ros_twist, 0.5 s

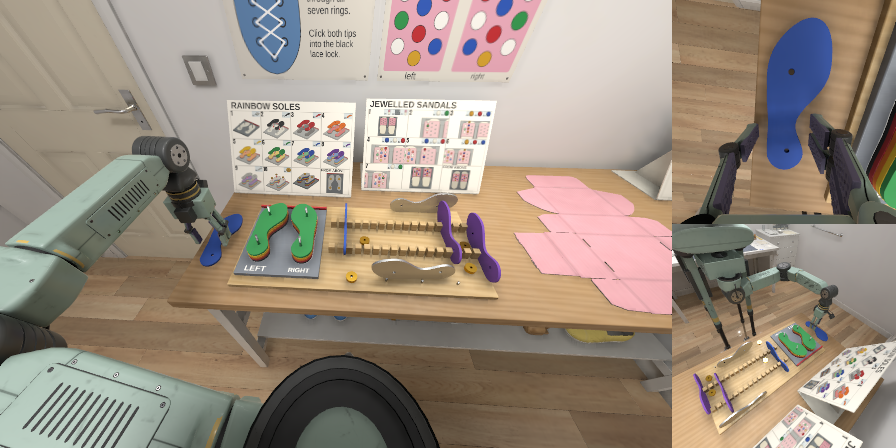R 630 368 34, 0 0 -100, 12 -99 0, 64. Base. Head 3 45. Camera 237 4 495, 71 4 -71, 5 -100 0

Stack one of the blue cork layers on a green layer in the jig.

twist: {linear: {x: 0.001, y: 0.000, z: -0.028}, angular: {x: 0.00, y: 0.00, z: -0.07}}
gripper: {position: 0.063}
cmd_vel: {linear: {x: 0.000, y: 0.000}, angular: {z: 0.000}}
head: {pan: 0.00, tilt: 0.00}
